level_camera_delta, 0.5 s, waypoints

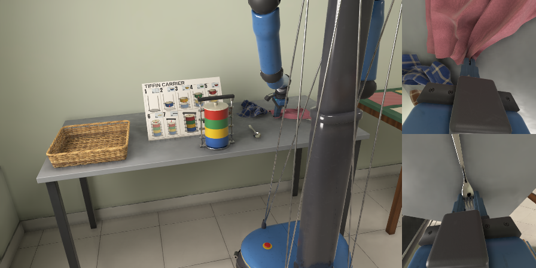R 669 695 1580, -1 100 0, 78 0 63, 24. L 415 695 1753, -6 97 26, 19 26 -95, 2. Base. Camera 715, -2 42 91, 100 4 0

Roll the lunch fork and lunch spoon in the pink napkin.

R506494497500500500476 L500500500500500500498 B500500500
